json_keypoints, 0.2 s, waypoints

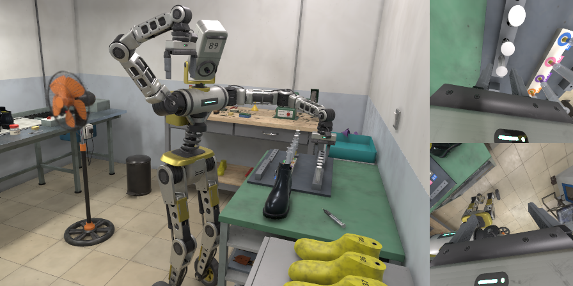R 251 -316 516, 0 0 -100, 0 -100 0, 110. L 553 332 123, 0 0 -100, -93 -37 -1, 38. Base. Camera 1168 -1156 624, -63 72 -28, 74 67 4
{"right": {"points": [251.2, -316.0, 636.5, 251.3, -250.9, 516.6, 251.3, -380.9, 516.4]}, "left": {"points": [552.5, 331.8, 242.8, 526.0, 321.7, 122.6, 580.2, 343.2, 123.0]}, "base": [0.0, 0.0, 0.000]}

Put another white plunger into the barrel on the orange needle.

{"right": {"points": [251.3, -315.9, 636.4, 251.3, -250.8, 516.5, 251.4, -380.8, 516.4]}, "left": {"points": [552.7, 333.1, 243.6, 537.2, 326.3, 123.6, 569.2, 339.0, 123.7]}}
